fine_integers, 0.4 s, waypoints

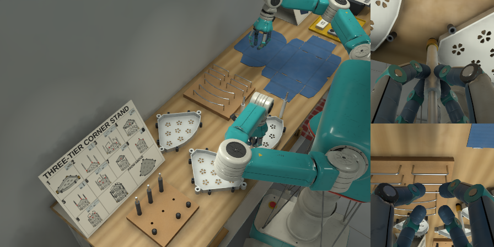R 478 -349 200, 6 30 -95, -57 79 22, 25, tips 0 -19 123, 19 0 123, 0 19 123, -19 0 123. L 331 114 124, -1 0 -100, 75 -66 -1, 10, tips 0 12 122, 12 0 122, 0 -11 123, -12 0 123. Camera 202 988 1268, 27 -57 -77, -90 -43 0
47821,-34911,19962,-8789,28349,4120,2515,0,-1945,12316,1912,0,12300,0,1910,12299,-1910,0,12300,33080,11433,12402,-28646,-12859,162,1001,0,1198,12220,1181,0,12233,0,-1142,12286,-1164,0,12283

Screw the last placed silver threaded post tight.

47822,-34883,19948,-8783,28360,4124,2521,0,-1940,12319,1909,0,12272,0,1909,12272,-1908,0,12272,33073,11381,12494,-31517,121,151,0,0,-395,11227,-1118,0,10734,0,1359,10586,1231,0,10588
